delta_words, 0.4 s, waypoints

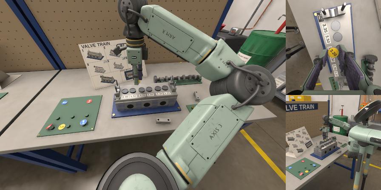R -28 262 373, -1 100 0, 8 0 100, 29. Base. Head -7 45. Camera 461, 0 70 71, 100 0 0

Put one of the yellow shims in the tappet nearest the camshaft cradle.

R right 122 down 24 away 34 ccw 9 close 3 B500500500 E500500
